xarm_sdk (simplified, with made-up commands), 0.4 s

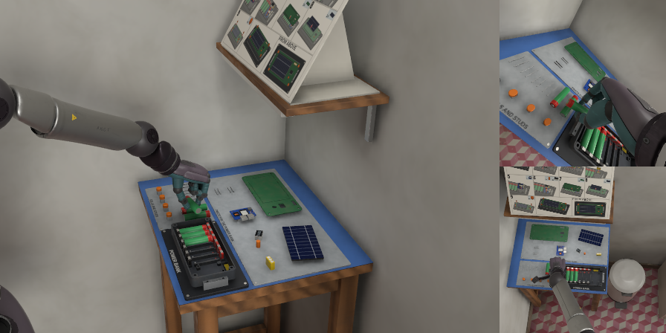R 584 88 59, 3 0 -100, 99 -10 3, 5, tips 15 32 124, 15 60 126, 7 45 63, -10 43 56, -22 42 51. Base. Camera -9 -929 771, 53 71 -47, 80 -60 0
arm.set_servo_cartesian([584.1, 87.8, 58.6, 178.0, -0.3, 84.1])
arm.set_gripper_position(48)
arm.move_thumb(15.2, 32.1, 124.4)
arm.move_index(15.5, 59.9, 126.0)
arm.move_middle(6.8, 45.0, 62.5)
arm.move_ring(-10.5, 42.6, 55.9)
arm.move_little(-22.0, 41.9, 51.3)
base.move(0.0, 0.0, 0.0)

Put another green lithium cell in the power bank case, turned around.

arm.set_servo_cartesian([564.7, 40.8, 59.6, 177.8, 0.2, 49.6])
arm.set_gripper_position(0)
arm.move_thumb(16.3, 44.5, 120.8)
arm.move_index(17.4, 47.3, 122.0)
arm.move_middle(6.8, 45.0, 62.4)
arm.move_ring(-10.7, 42.8, 55.6)
arm.move_little(-21.3, 41.1, 51.9)
